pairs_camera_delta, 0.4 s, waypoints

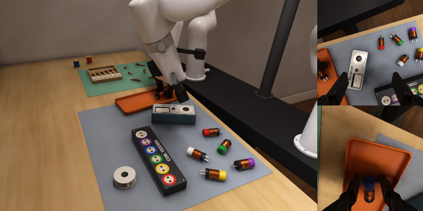R 26 -63 944, -2 85 53, 71 39 -59, 47. L 63 -47 705, 38 76 53, 13 52 -84, 89. Camera 475, 2 -85 -53

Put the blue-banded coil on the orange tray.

R: position x=+1 y=-43 z=-27 | L: position x=+0 y=+0 z=+0
